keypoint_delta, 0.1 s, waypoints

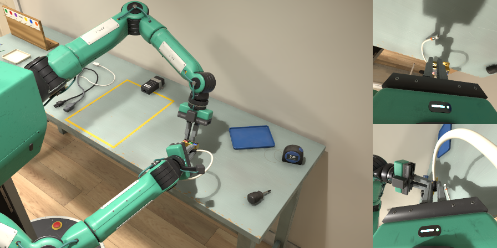R 6 923 954, 40 33 85, 25 86 -45, 11. L -1 939 1026, -22 91 -36, 90 4 -44, 11. Camera 1836, -1 65 76, 100 1 0

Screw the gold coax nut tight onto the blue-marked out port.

R500499500504511494495493505 L499500500491500503510501494
